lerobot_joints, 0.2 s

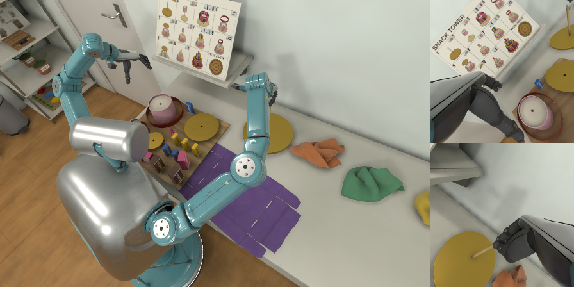R joints 130 24 -91 61 84 -75 34, 727 -166 234, 0 0 -100, 100 9 0, 0, tips 13 47 119, 24 46 124, 3 50 124. L joints 153 70 -85 111 96 -100 41, 477 341 311, 0 0 -100, -100 0 0, 96, tips 15 12 123, 21 -106 124, 4 -106 125. Torso joints 123. Base. Camera 141 -547 990, 34 45 -83, 68 -73 -12
{"right_j1.pos": 130.0, "right_j2.pos": 23.8, "right_j3.pos": -90.7, "right_j4.pos": 60.7, "right_j5.pos": 83.7, "right_j6.pos": -75.4, "right_j7.pos": 33.6, "right_grip.pos": 0, "right_thumb_x.pos": 13.5, "right_thumb_y.pos": 47.3, "right_thumb_z.pos": 119.0, "right_index_x.pos": 23.7, "right_index_y.pos": 46.0, "right_index_z.pos": 123.8, "right_middle_x.pos": 3.1, "right_middle_y.pos": 50.4, "right_middle_z.pos": 124.3, "left_j1.pos": 152.8, "left_j2.pos": 70.3, "left_j3.pos": -85.5, "left_j4.pos": 110.7, "left_j5.pos": 96.5, "left_j6.pos": -99.8, "left_j7.pos": 41.1, "left_grip.pos": 100, "left_thumb_x.pos": 15.2, "left_thumb_y.pos": 12.0, "left_thumb_z.pos": 123.1, "left_index_x.pos": 21.2, "left_index_y.pos": -105.7, "left_index_z.pos": 124.2, "left_middle_x.pos": 4.1, "left_middle_y.pos": -106.2, "left_middle_z.pos": 125.3, "t1.pos": 123.5, "forward.pos": 0.0, "left.pos": 0.0, "turn_left.pos": 0.0}

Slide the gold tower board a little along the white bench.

{"right_j1.pos": 129.8, "right_j2.pos": 22.2, "right_j3.pos": -90.4, "right_j4.pos": 57.2, "right_j5.pos": 83.9, "right_j6.pos": -75.3, "right_j7.pos": 31.6, "right_grip.pos": 30, "right_thumb_x.pos": 12.3, "right_thumb_y.pos": 22.1, "right_thumb_z.pos": 122.5, "right_index_x.pos": 24.0, "right_index_y.pos": 68.4, "right_index_z.pos": 127.3, "right_middle_x.pos": 2.9, "right_middle_y.pos": 68.1, "right_middle_z.pos": 126.4, "left_j1.pos": 152.8, "left_j2.pos": 70.3, "left_j3.pos": -85.5, "left_j4.pos": 110.7, "left_j5.pos": 96.5, "left_j6.pos": -99.8, "left_j7.pos": 41.1, "left_grip.pos": 100, "left_thumb_x.pos": 15.2, "left_thumb_y.pos": 12.0, "left_thumb_z.pos": 123.1, "left_index_x.pos": 21.2, "left_index_y.pos": -105.7, "left_index_z.pos": 124.2, "left_middle_x.pos": 4.1, "left_middle_y.pos": -106.2, "left_middle_z.pos": 125.3, "t1.pos": 123.5, "forward.pos": 0.0, "left.pos": 0.0, "turn_left.pos": 0.0}
